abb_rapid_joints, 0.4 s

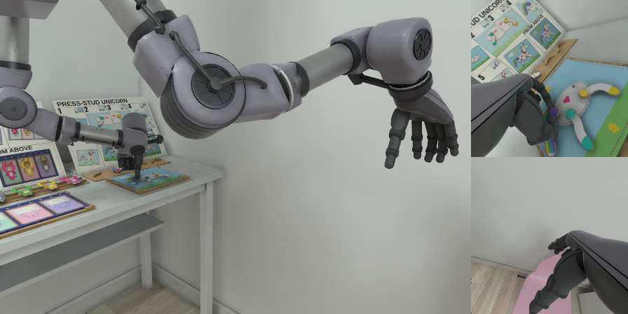R joints 23 23 87 24 -73 -1, 592 -425 995, 0 0 -100, 100 0 0, 96, tips 15 -12 123, 26 105 124, 5 106 125, -16 106 122, -40 102 103. L joints -15 -3 89 -41 -74 96, 307 358 781, 0 0 -100, -9 -100 0, 6, tips 16 -30 109, 22 -57 110, 5 -45 63, -12 -43 56, -28 -40 51. Torso joints 569. Base. Camera -8 -731 1143, 54 80 -25, 83 -56 2
T_ROB_R: MoveAbsJ [22.6,23.3,87.2,23.6,-73.1,-1.2], vmax, fine, tool0;
T_ROB_R: g_MoveTo 96.0;
T_ROB_R: Set_thumb [15.0,-12.0,123.1];
T_ROB_R: Set_index [25.9,105.4,124.4];
T_ROB_R: Set_middle [5.0,106.2,125.3];
T_ROB_R: Set_ring [-16.1,106.2,121.7];
T_ROB_R: Set_little [-39.7,102.0,103.2];
T_ROB_L: MoveAbsJ [-14.7,-2.5,88.9,-41.0,-74.1,95.8], vmax, fine, tool0;
T_ROB_L: g_MoveTo 6.0;
T_ROB_L: Set_thumb [15.6,-30.0,109.4];
T_ROB_L: Set_index [21.7,-56.7,110.2];
T_ROB_L: Set_middle [5.0,-45.2,62.9];
T_ROB_L: Set_ring [-11.8,-42.9,56.1];
T_ROB_L: Set_little [-27.7,-39.9,50.9];
Set_torso [569.2];
Set_base [0.0,0.0,0.0];

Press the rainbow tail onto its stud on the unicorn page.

T_ROB_R: Set_thumb [15.0,-11.9,123.1];
T_ROB_L: MoveAbsJ [-14.4,-2.5,87.8,-41.1,-73.8,96.7], vmax, fine, tool0;
T_ROB_L: g_MoveTo 0.0;
T_ROB_L: Set_thumb [17.7,-39.0,105.4];
T_ROB_L: Set_index [21.3,-50.0,106.3];
T_ROB_L: Set_middle [5.0,-44.5,63.7];
T_ROB_L: Set_ring [-11.6,-42.2,55.7];
T_ROB_L: Set_little [-27.2,-39.1,51.5];
Set_base [0.1,0.3,0.0];
